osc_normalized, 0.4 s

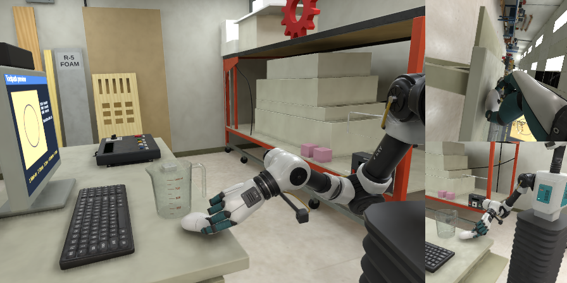R 462 -182 25, 74 -36 -57, 47 88 5, 32, tips 14 13 124, 15 76 125, 6 43 69, -10 41 61, -21 40 56. Camera 433 403 360, 3 -97 -22, -100 -3 -4

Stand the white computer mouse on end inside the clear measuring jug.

[-0.013, 0.005, -0.031, -0.055, -0.131, -0.008, 0.66, 0.000, 0.000, 0.000, 0.000, 0.000, 0.000, 0.000, 0.000, 0.000, 0.000, 0.000, 0.000, 0.000, 0.000, 0.000]
